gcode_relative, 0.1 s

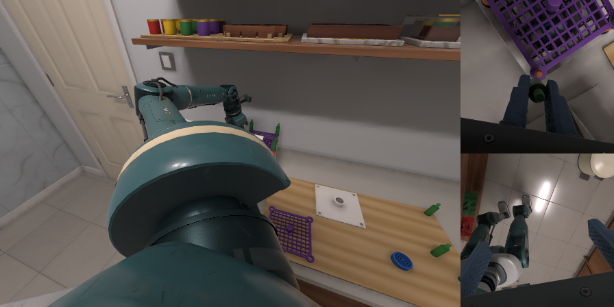R 284 -304 478, 0 0 -100, 0 -100 0, 110. L 253 737 167, 34 7 -94, 22 -98 0, 18. Base. Head 77 38. Camera 49 84 588, 18 77 -62, 97 -22 0

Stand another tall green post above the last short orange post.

T2 G91 G1 X4.2 Y0.1 Z-1.0 A0.0 B0.0 C0.0 S0.0
